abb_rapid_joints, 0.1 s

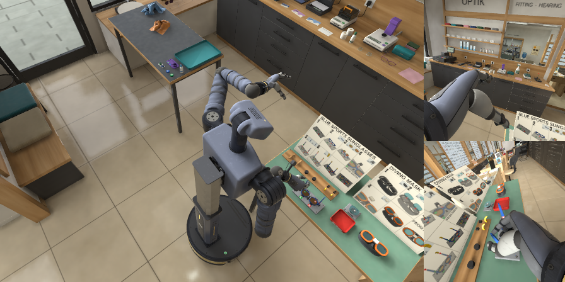R joints -8 14 -35 125 127 94 -42, 437 -218 973, 82 -2 -58, -5 -100 -4, 9, tips 15 30 124, 15 64 126, 6 44 74, -10 40 66, -21 39 60. L joints 94 49 -53 140 44 -105 120, 478 150 1403, 69 -44 -57, -70 -62 -36, 96, tips 15 12 123, 21 -106 124, 4 -106 125, -13 -107 122, -28 -104 102. Torso joints 812. Base. Camera -400 -448 2372, 32 46 -83, 83 -56 1
T_ROB_R: MoveAbsJ [-8.0,14.3,-34.6,125.1,126.9,94.5,-41.6], vmax, fine, tool0;
T_ROB_R: g_MoveTo 9.3;
T_ROB_R: Set_thumb [14.5,29.6,124.1];
T_ROB_R: Set_index [15.0,64.0,125.7];
T_ROB_R: Set_middle [6.1,43.7,74.0];
T_ROB_R: Set_ring [-9.7,40.1,65.9];
T_ROB_R: Set_little [-21.0,39.3,59.7];
T_ROB_L: MoveAbsJ [93.6,48.9,-52.5,140.5,43.9,-104.6,119.5], vmax, fine, tool0;
T_ROB_L: g_MoveTo 96.0;
T_ROB_L: Set_thumb [15.0,12.0,123.1];
T_ROB_L: Set_index [21.1,-105.6,124.2];
T_ROB_L: Set_middle [4.0,-106.2,125.3];
T_ROB_L: Set_ring [-12.6,-106.9,121.5];
T_ROB_L: Set_little [-28.2,-104.4,102.2];
Set_torso [811.9];
Set_base [0.0,0.0,0.0];

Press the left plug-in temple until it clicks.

T_ROB_R: MoveAbsJ [-7.3,13.8,-34.4,127.0,127.0,95.9,-43.9], vmax, fine, tool0;
T_ROB_R: g_MoveTo 9.4;
T_ROB_R: Set_thumb [14.5,29.7,124.1];
T_ROB_R: Set_index [14.6,64.2,125.6];
T_ROB_R: Set_middle [5.7,43.7,73.6];
T_ROB_R: Set_ring [-9.8,40.0,65.5];
T_ROB_R: Set_little [-21.2,39.3,59.5];
